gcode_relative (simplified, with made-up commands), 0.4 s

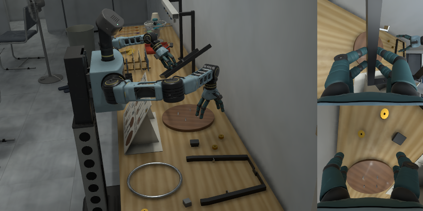R 538 -139 145, 0 0 -100, -94 -35 0, 112, tips 19 -66 131, 19 66 131, -19 66 131, -19 -66 131. L 416 263 251, 51 -51 -69, 5 -79 61, 12, tips 18 17 130, 19 -11 128, -19 -12 128, -19 16 132. Base. Camera 118 -1718 1025, 9 89 -46, 99 -13 -5

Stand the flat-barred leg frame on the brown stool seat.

T2 G91 G1 X57.4 Y-29.5 Z-7.3 A1.0 B-15.6 C-11.3 S0.0
T2 M100 (index) 0.0 0.0 1.1
